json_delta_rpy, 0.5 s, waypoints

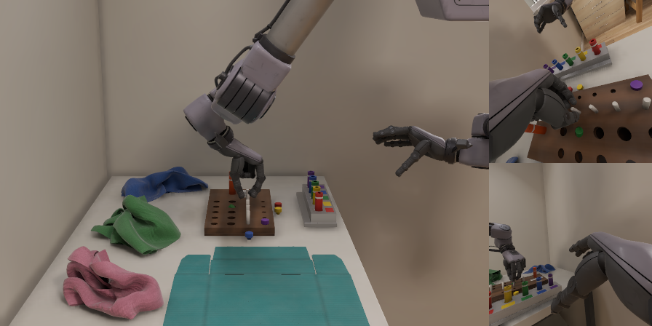R 489 60 131, -6 89 -44, 70 35 62, 96, tips 15 -12 123, 26 105 124, 5 106 125, -16 106 122, -40 102 103. L 403 414 57, 0 0 -100, -43 90 0, 14, tips 15 -33 124, 22 -61 126, 5 -62 125, -11 -40 66, -27 -38 60. Base. Camera -1129 424 533, 97 0 -25, 0 -100 0

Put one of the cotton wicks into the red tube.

{"right": {"position": {"x": -0.2, "y": 0.0, "z": 0.0}, "thumb": {"thumb_x": -0.1, "thumb_y": 0.1, "thumb_z": 0.0}, "index": {"index_x": 0.0, "index_y": -0.1, "index_z": 0.0}, "ring": {"ring_x": 0.0, "ring_y": -0.1, "ring_z": 0.0}}, "left": {"position": {"x": -0.4, "y": 1.1, "z": -4.0}, "rotation": {"roll": 0.1, "pitch": 0.0, "yaw": -0.2}, "grip": 0.00, "thumb": {"thumb_x": 0.1, "thumb_y": -7.9, "thumb_z": 0.0}, "index": {"index_x": -1.4, "index_y": 9.7, "index_z": -0.4}, "middle": {"middle_x": 0.0, "middle_y": 8.7, "middle_z": 0.0}, "ring": {"ring_x": 0.0, "ring_y": 0.0, "ring_z": 0.1}, "little": {"little_x": 0.0, "little_y": 0.0, "little_z": 0.2}}, "base": {"forward": -0.1, "left": 0.4, "turn_left": 0.0}}
